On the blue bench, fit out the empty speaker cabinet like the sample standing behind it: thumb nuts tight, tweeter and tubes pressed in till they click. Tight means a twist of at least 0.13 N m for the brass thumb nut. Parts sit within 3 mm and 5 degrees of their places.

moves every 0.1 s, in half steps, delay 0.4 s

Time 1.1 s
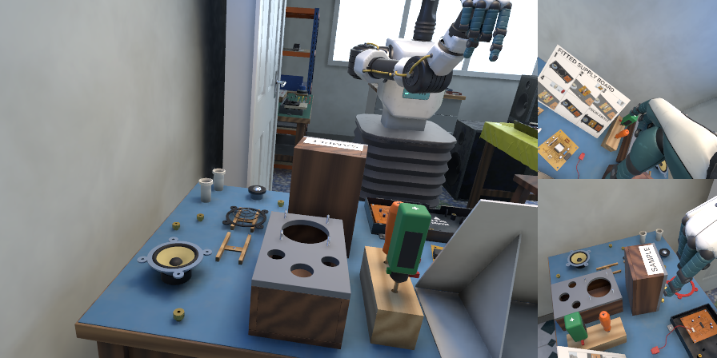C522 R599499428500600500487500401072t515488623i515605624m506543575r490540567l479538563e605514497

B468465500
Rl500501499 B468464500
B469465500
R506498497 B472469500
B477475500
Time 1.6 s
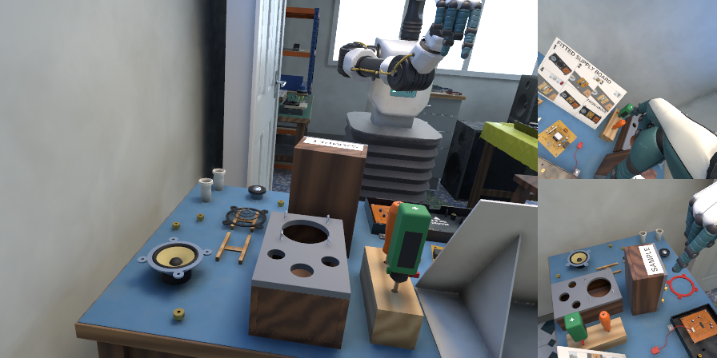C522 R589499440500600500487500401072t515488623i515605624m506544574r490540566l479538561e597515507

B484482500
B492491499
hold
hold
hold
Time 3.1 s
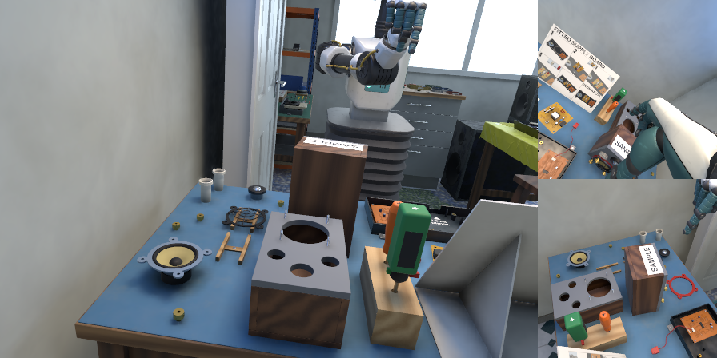C522 R574499457500600500487500401072t515488623i515605624m506544574r490540566l478539560e580514526

R456596527488488500500t500513501i500486494
R451606530488486500500i501487484
R451606532488484500500t500504498i501488486
R454604534490482500500t500506494i501490490
R458604537492480500500t500510486i500498497
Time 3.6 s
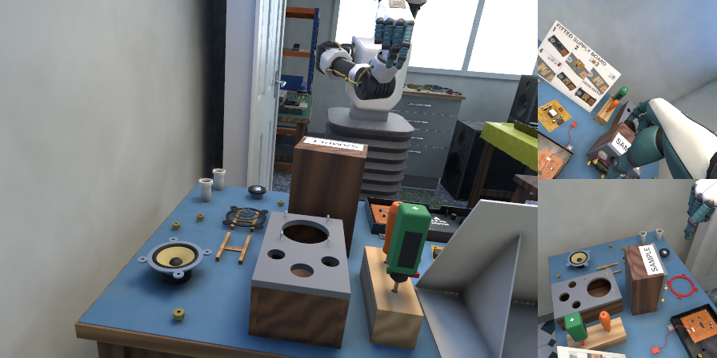C522 R569510460500600495492495400053t515498626i516589623m506544574r490540566l478539560e580525527

R461604540495478497500t501511483i500498499
R463606542499476496500t501510487
R464606546501472496500t500504499i500496499
R466604547503470495500t500509502i502488496m500500498r500501498l501500498
R469602549505468495500t500503498i500498500m501500500r500500499l501500500
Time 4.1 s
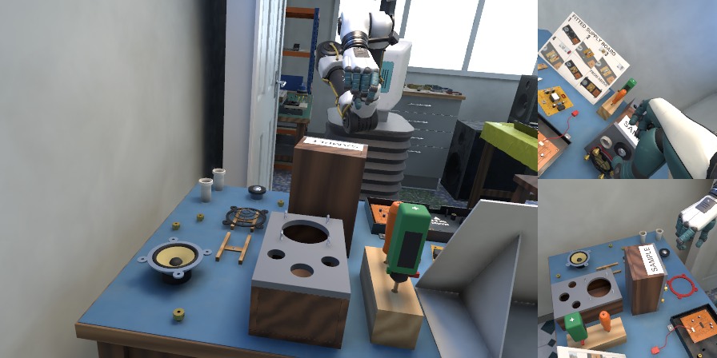C522 R557536467502599486506486401033t516511616i517575608m506544574r490540566l478539560e576553535

R473602550509466494500t501511493i501493497m500500498r500500498l500500498
R476602554511464496500t500496496i499507502m500500501r500500501l500500501
R476604556513462495500t500497499i500504501
R478602555514462497500t500495501i499506502
R478600553512462498500m500500501
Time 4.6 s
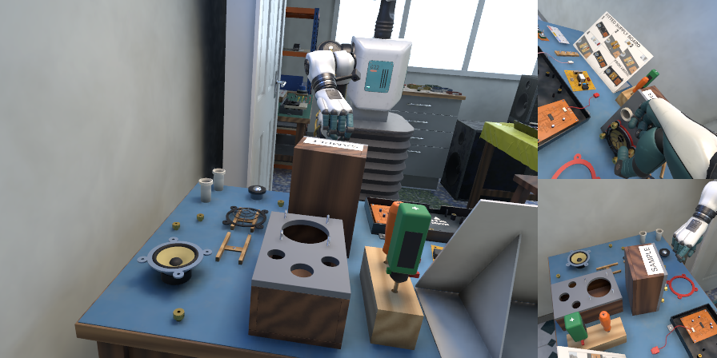C522 R549562478509599489529487405019t516522609i517568606m506544573r490540565l479539559e558575550

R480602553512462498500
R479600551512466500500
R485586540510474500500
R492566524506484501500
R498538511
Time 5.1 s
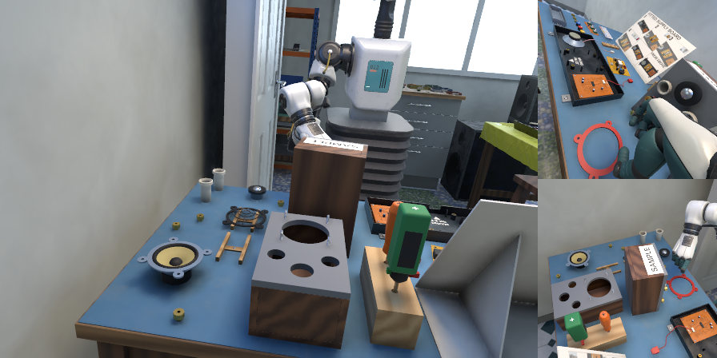C522 R543587491512599503557496418023t517520606i517572607m506544574r490540566l479539560e537585569

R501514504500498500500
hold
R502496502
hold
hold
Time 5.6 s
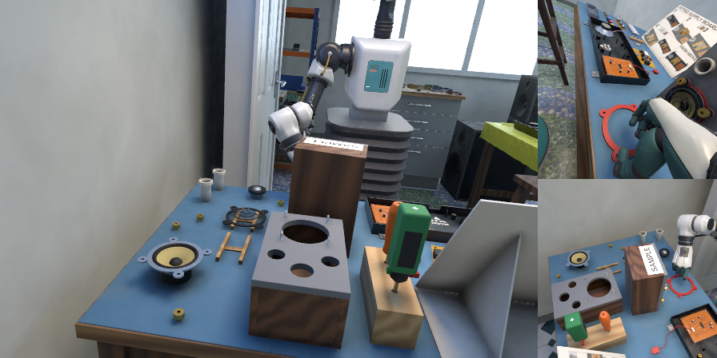C522 R539604498511599511569500428023t517520606i517573607m506544574r490540566l479539560e531587579

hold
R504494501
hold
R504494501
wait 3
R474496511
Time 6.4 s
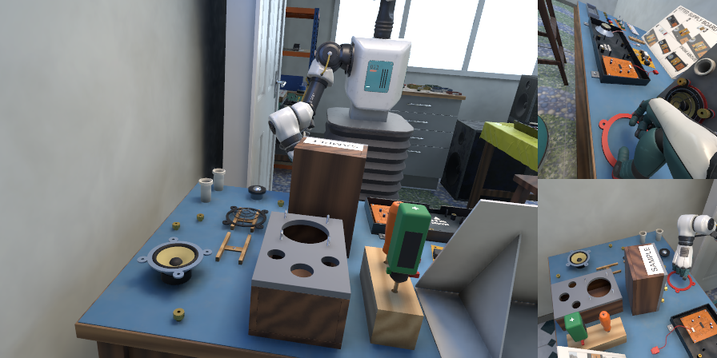C522 R540603498511599511569500428023t517520606i517573607m506544574r490540566l479539560e531587579

R451494520
R453496519
R480496510
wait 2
R504496501
hold
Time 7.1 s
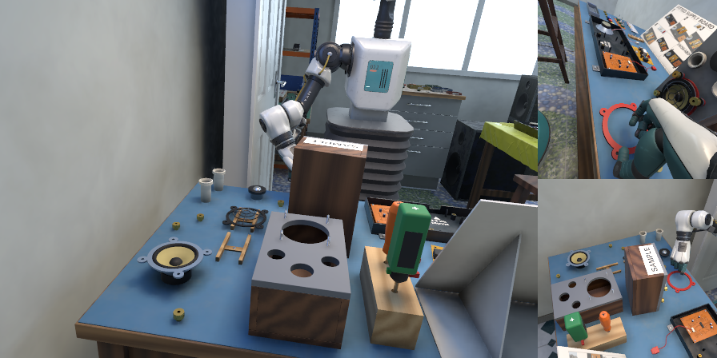C522 R532603500511599511569500428023t517520606i517573607m506544574r490540566l479539560e522585583

R497506505
R492520510
R488534512500502500500
R489538514
R492536510
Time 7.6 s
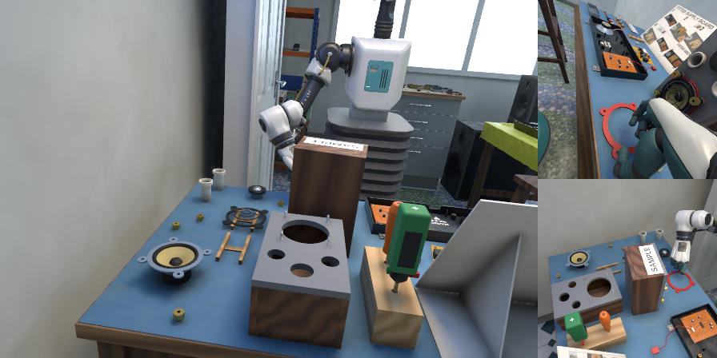C522 R533603500511599511569500428023t517520606i517573607m506544574r490540566l479539560e522585583

R497530507
R500522502
hold
hold
hold
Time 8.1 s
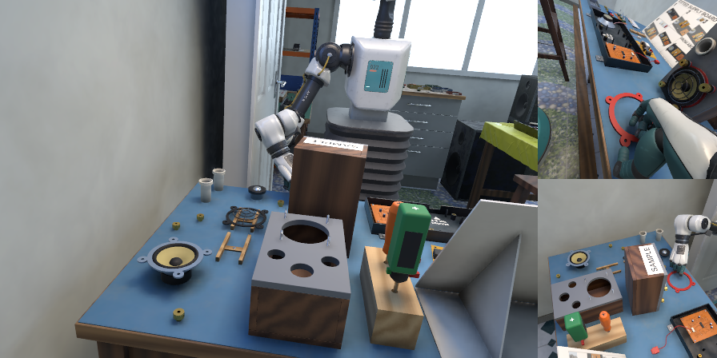C522 R530612503512599511568500427023t517520606i517573607m506544574r490540566l479539560e520585588

Rt500505500i500495500
hold
hold
Ri501495500
hold
Rt500498500i501495500
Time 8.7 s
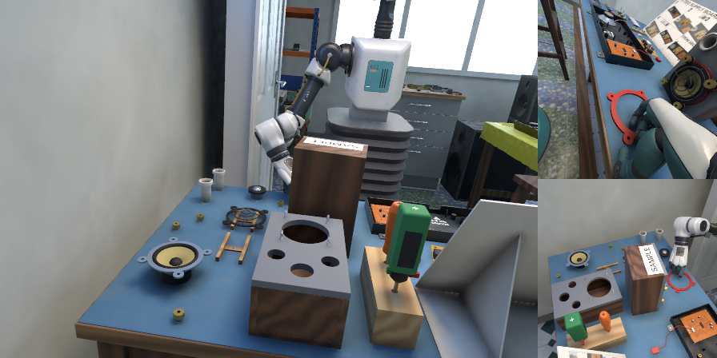C522 R530614503511599511568500427021t517521606i517571607m506544574r490540566l479539560e521586589

Ri500495500
hold
R502498502i500496501
Ri501495501
hold
Ri501495500
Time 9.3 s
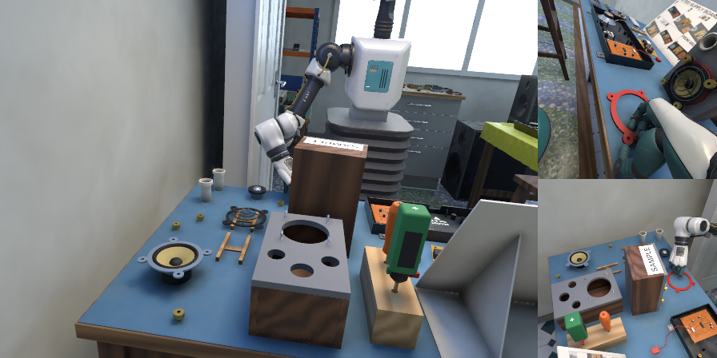C522 R530614503511599510568500427015t517523606i518563607m506544574r490540566l479539560e521586589

Ri500494500
Ri500499499
Rt500504500i500497498m500500499r500500499l500500499
Rt500505499m500500497r500500497l500500497
Ri501496498
Ri501494497m500500497r500500497
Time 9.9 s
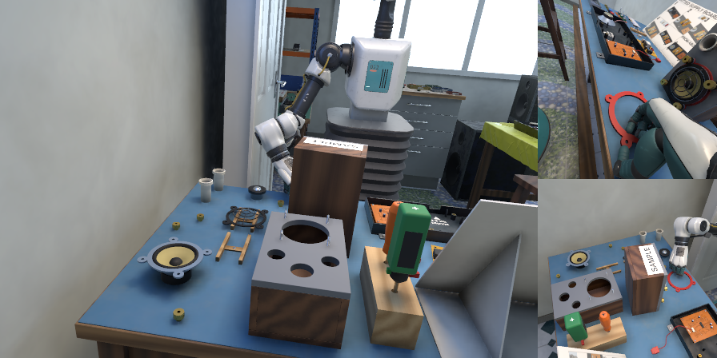C522 R530613502512599510568499427014t517521606i518557609m506543574r490540566l479539560e521586588

Rt499504499i501493497m500500497r500500497l501501498
Rt499504498i501492496m500500497l501501498
Rt499505498m500500497r500500497l501501498
hold
R502494500m500500497r500501497l500500498
R502486500
